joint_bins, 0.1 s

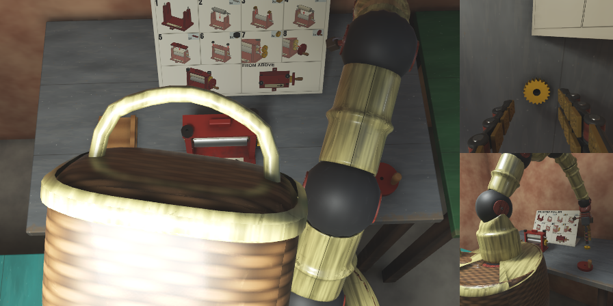R joints 31 33 30 78 -9 37 73, 570 -350 71, -2 -10 -99, 99 -12 -1, 58. Torso joints 256. Base. Camera -95 162 1414, 37 -10 -92, -25 -97 0

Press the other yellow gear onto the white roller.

128 131 129 126 127 125 129 112 128 128 128 128
